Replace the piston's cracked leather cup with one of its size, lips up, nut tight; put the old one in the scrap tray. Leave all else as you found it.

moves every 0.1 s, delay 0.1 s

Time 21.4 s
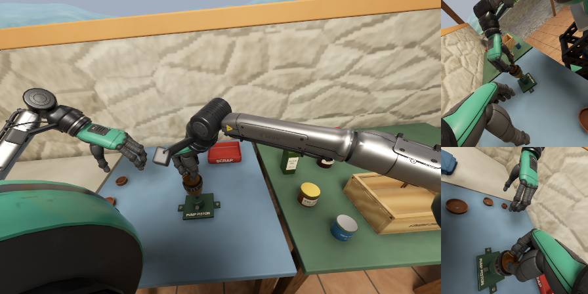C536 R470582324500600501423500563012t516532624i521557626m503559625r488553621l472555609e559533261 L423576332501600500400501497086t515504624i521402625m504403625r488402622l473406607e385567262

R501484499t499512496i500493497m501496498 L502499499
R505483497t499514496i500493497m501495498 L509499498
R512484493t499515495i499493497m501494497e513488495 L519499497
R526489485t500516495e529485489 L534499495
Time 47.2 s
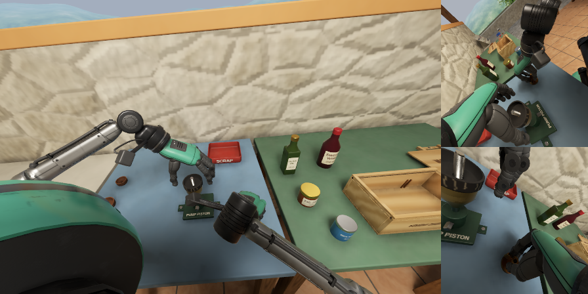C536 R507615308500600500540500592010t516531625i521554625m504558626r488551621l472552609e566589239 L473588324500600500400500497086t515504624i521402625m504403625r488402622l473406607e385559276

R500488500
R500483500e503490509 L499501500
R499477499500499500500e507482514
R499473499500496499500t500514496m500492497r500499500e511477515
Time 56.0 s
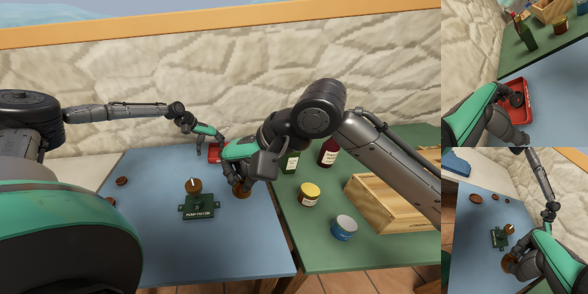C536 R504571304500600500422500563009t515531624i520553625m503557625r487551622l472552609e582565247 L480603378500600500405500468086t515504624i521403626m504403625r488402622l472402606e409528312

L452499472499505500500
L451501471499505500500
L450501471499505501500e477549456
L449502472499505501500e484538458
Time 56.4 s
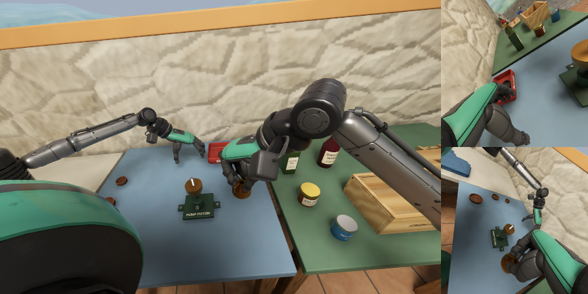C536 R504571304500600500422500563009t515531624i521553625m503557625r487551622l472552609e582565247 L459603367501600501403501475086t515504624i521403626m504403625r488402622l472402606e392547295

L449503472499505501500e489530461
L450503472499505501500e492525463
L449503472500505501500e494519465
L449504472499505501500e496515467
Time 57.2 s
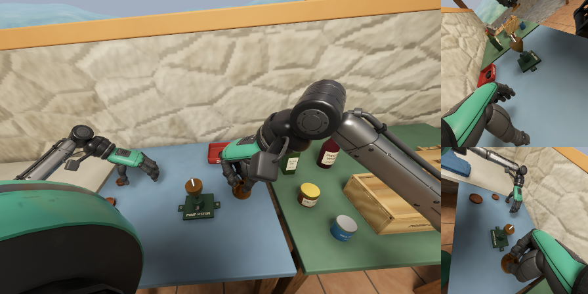C536 R504572305500600500422500563009t515531624i521553625m503557625r487551622l472552609e582565247 L420605346501600501401501487086t515504624i521403626m504403625r488402622l472402606e385568264

L450502472499505501500
L453502474500504500500
L458502476500504500500
L468502482
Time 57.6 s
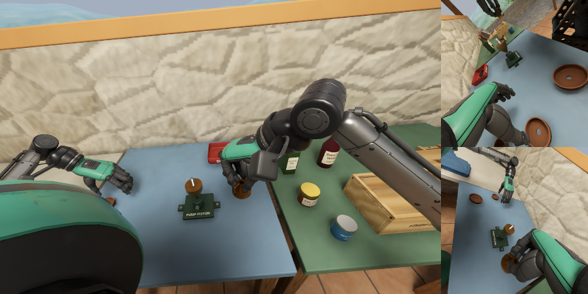C536 R504571304500600500422500563009t515531624i521553625m503557625r487551622l472552609e582565247 L397607333501600501400501494086t515504624i521403626m504403625r488402622l472402606e385569255

L479501488499502501500
L489500494
hold
hold
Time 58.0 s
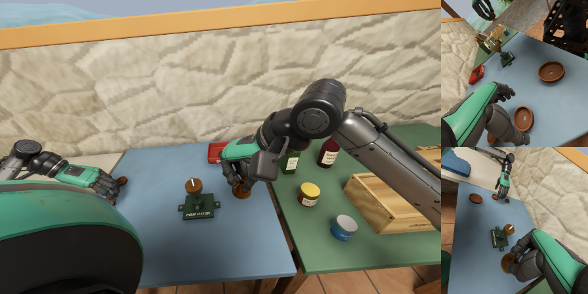C536 R504571304500600500422500563009t515531624i521553625m503557625r487551622l472552609e582565247 L389607329500600500400500497086t515504624i521403626m504403625r488402622l472402606e385568252

hold
L499506502t500498500i500502500r500504500l500503501
L498513504t500495501m500501500e499498503
L499519503t500498500m500502500r500501500
Rm502490495r500497499 L499522501t500498500m500501500r500501500
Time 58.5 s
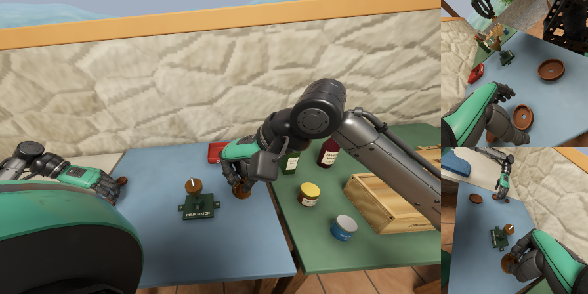C536 R504571304500600500422500563009t515531624i521553625m503557625r487551622l472552609e582565247 L389610330500600500400500497083t515502625i521404626m504403625r488405622l473407608e384568253

L500519500t500493500i500503500m500502500
L500513500t500501500i501500500m500501500
L500506500t500495500i500503500m500503500
Lt500503500i500501500
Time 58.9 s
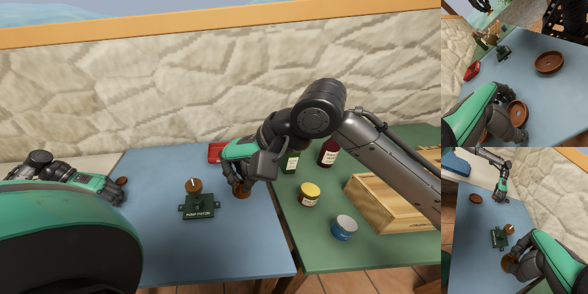C536 R504571304500600500422500563010t515531624i521553625m504558626r487551622l472552609e582565247 L389617330500600500400500497077t515498625i521406626m504404625r488406622l473409608e385569253

Lt500501500i499500500m500501500
Lt500496500i500502500m500502500
Lt500490500i500505500m500503500r500506500l499501501
L500500499t501486500i500507500m500505500
Lt501487500i500507500m500505500r500506500l500502501
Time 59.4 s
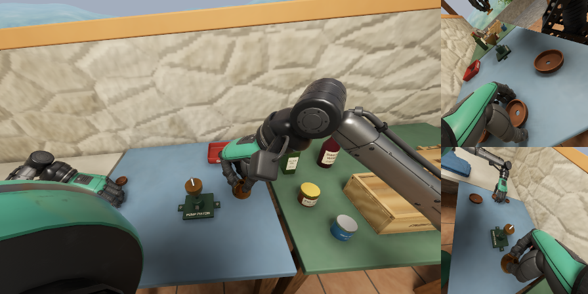C536 R504571304500600500422500563010t515531624i521553625m504558626r487551622l472552609e582565247 L389618330500600500400500497070t515494625i521410626m504408625r488409622l473409609e385570254

Lt501488499i500507500m500506500r500505500l500504500
Lt500489499i500508500m500507500r500507500l500506500
L500497500t500489498i500508499m500508499r500508500l500508500
L500492500t500490498i500509499m500507499r500507500l500506499
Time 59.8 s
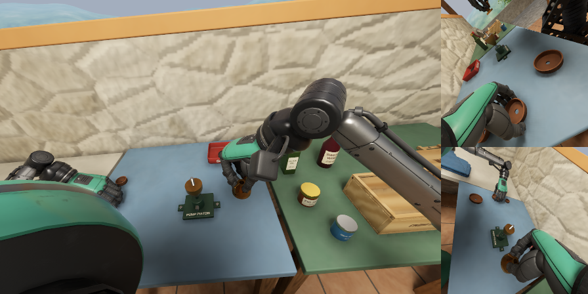C536 R504571304500600500422500563010t515531624i521553625m504558626r487551622l472552609e582565247 L389618330500600500400500497053t516484624i521416626m504415625r488417622l473416610e385570253

L501482500t501489498i500510499m500506499r500506500l500504499
L505474500t501488499m500506500r500504500l500503500
L521471499i500509500r500503500l500503500
L539471497t501487498r500502500e500499492
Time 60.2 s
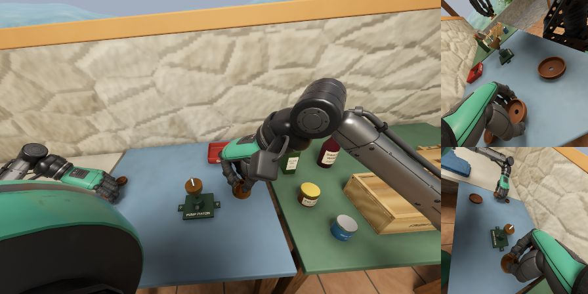C536 R504571304500600500422500563010t515531624i521553625m504558626r487551622l472552609e582565247 L391610330500600500400500497049t515483624i521419625m504418625r488424622l473422609e385569253

L550473497t501486498i499509500m500505500r500502500l500502500e500500493
L553474497e500500497
L554475497
Rt499517495i500496499 L555474497
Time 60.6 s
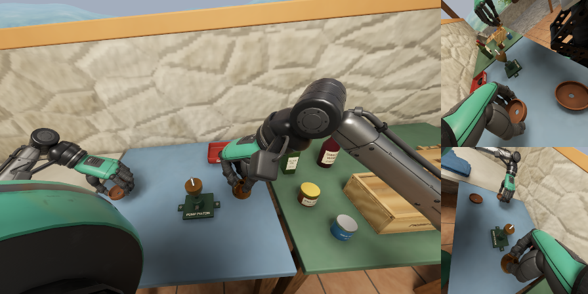C536 R504571304500600500422500563010t515531624i521553625m504558626r487551622l472552609e582565247 L412598329499600500400499497048t516482624i521419626m504419626r488425622l473424609e384568251

L555474497
L555474497
L555475497e498492521
L555475498e497488525
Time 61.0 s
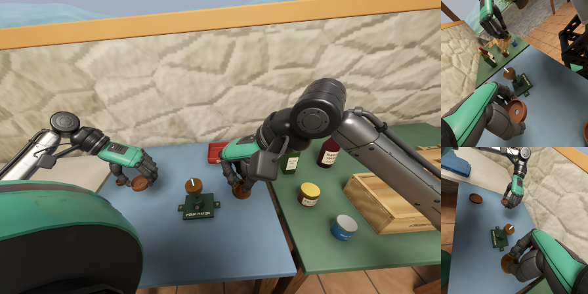C536 R504571304500600500422500563010t515531624i521553626m504558625r487551622l472552609e582565247 L432589327500600500400500497048t516483624i521419626m504419626r488426622l473424609e385568255

L555475497e499486531
L554477497e500485533
L553487497e501483532
L549497498
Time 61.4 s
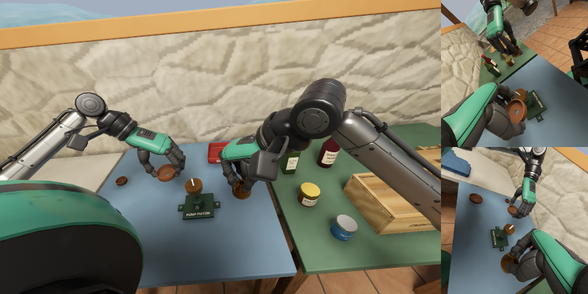C536 R504571304500600500422500563010t515531624i521553626m504558625r487551622l472552609e582565247 L458578325500600500400500497048t516483624i521419626m504419626r488426622l473424609e384562267

L538502499
L525503499501500500500
L512502500
hold
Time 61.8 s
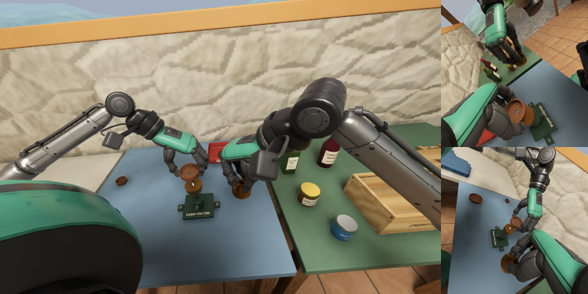C536 R504571304500600500422500563010t515531624i521553626m504558625r487551622l472552609e581565247 L472579324499600500400499497048t516483624i521419626m504419626r488426622l473424609e385556278

L500500500
hold
hold
L499500500
L498501499
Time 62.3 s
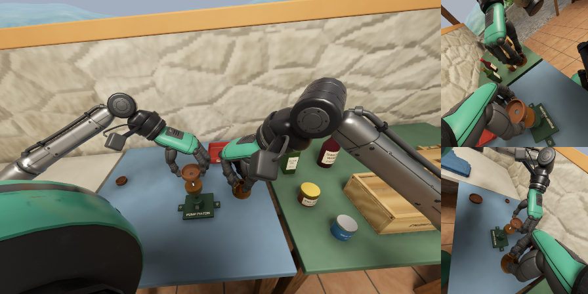C536 R504571304500600500422500563010t515531624i521553626m504558625r487551622l472552609e582565247 L473579324500600500400500497048t516483624i521419626m504419626r488426622l473424609e385556278

Rt498518494r501497498 L498502499
L499504500
L500505500
L500506500
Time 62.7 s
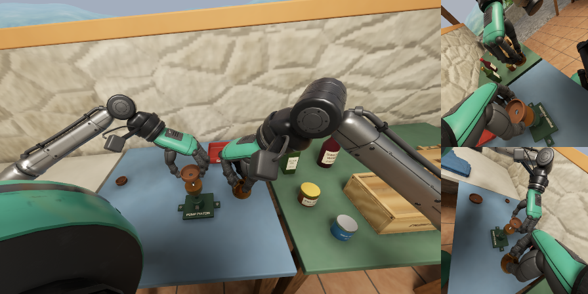C536 R504571304500600500422500563010t515531624i521553626m504558625r487550622l472552609e582565247 L472580324500600500400500497048t516483624i521419626m504419626r488426622l473424609e385557277

L500508499
L500509499
L500511500
L500513500
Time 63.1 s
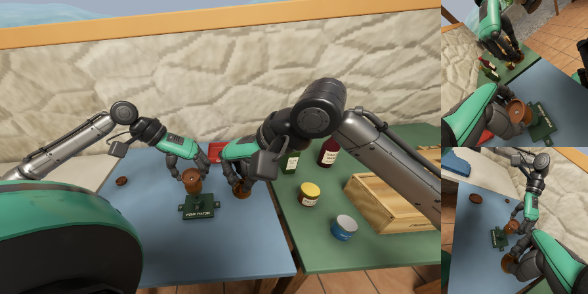C536 R504571304500600500422500563010t515531624i521553626m504558625r487551622l472552609e582565247 L472583324500600500400500497048t516483624i521419626m504419626r488426622l473424609e385557276

L500513500
L500510500
L499507500
L500504499
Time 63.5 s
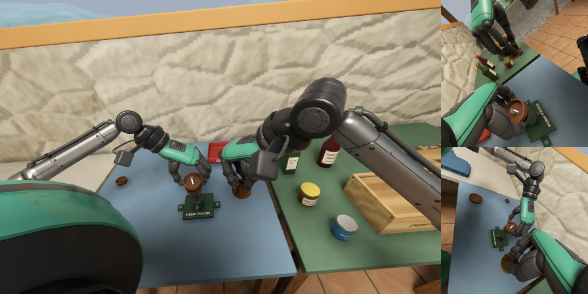C536 R504571304500600500422500563010t515531624i521553626m504558625r487551622l472552609e582565247 L472589324500600500400500497048t516483624i521419626m504419626r488426622l473424609e384558275

hold
L500501500
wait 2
Lt500490499i500507499m500504499
L500500500t500497500i500502500m500501500
Lt500501500i500499500m500499500r500499500l500499500
L500498500t500501500i500498500m500498500r500498500l500498500
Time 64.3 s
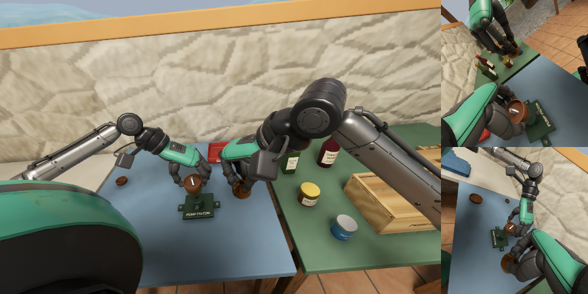C536 R504571304500600500422500563010t515531624i521553626m504558625r487551622l472552609e582565247 L472589324500600500400500497050t515484625i521419626m504419626r488426622l473424609e384558275

L500494500t500501500i500498500m500498500r500497500l500497500e499496501
L500490499t500502500i500498500m500498500r500497500l500497500
L500486499t500507500i500495500m500495500r500493500l500493500
L499482499t500513500i500490500m500490500r500485500l501489500
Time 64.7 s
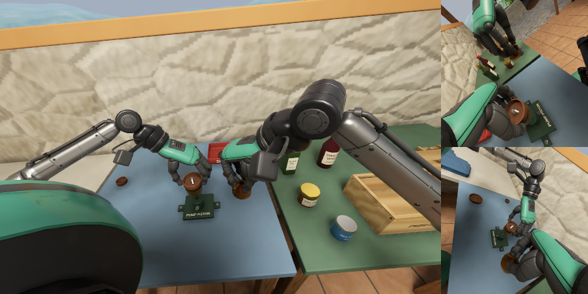C536 R504572304500600500422500563010t515531624i521553626m504558625r487551622l472552609e582565247 L472587324500600500400500497055t515486625i521416626m503416626r488423622l473421609e384558275

L497478501t500516500i500486500m500486500r500483500l500486498
R499499500 L492477501t500513500r500485500l500490497
R493499504 L476481503i500496499m501495499l499492497
R484500509 L458487505e497513480
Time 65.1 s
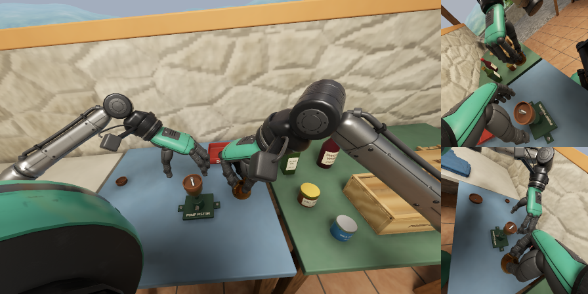C536 R504572305500600500422500563010t515531624i521553626m504558625r487551622l472552609e581565247 L469578324500600500400500497086t515503625i521402626m503402626r488404622l473406607e385558277

R471501515 L447492507l500497499e497514476
R460501521e477478521 L444495508e498511479
R454500526e478460523 L444499508499500500500e499509482
R453501529e474452522 L446502508e500507485
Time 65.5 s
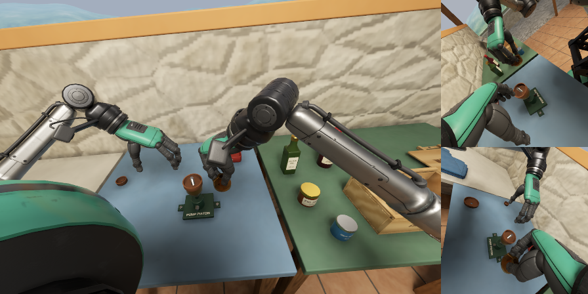C536 R490572312501600500422501563010t515531624i521553626m504558625r487551622l472552609e574560253 L448574328500600501400500497087t515504625i521403625m504402625r488402622l472402606e384563268

R456501527e470454518 L449504507e500505489
R461501523501501501500e470461513 L455505506e500502492
R474503515e478478507 L466504504
R488505508e489490503 L478503503
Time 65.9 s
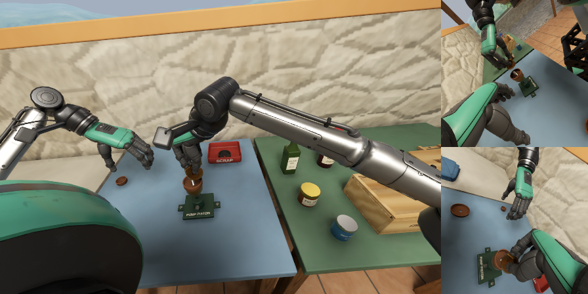C536 R473573323501600499422501563010t515531624i521553626m504558625r487551622l472552609e562541261 L428576331501600500400501497087t515504625i521403625m504402625r488402622l472402606e384565263

R497504503e498496500 L489501501
hold
hold
hold
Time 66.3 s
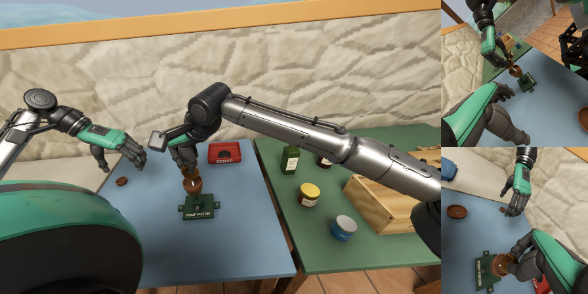C536 R471575324500600500422500563010t515531624i521553626m504558625r487551622l472552609e558539262 L423577332500600500400500497087t515504625i521403625m504402625r488402622l472402606e384565262

R499503500
R498507499e501497500
R499509499e501495500 L501500500
R500508500e501495500
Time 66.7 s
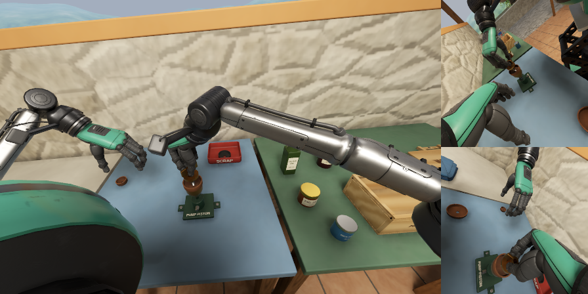C536 R470577324500600500422500563010t515531624i521553626m504558625r487551622l472552609e559539262 L423577332500600500400500497087t515504625i521403625m504402625r488402622l472402606e384565262

R500507500e501496500
R500507500e501497500
R501504500e502497499 L500499500
hold
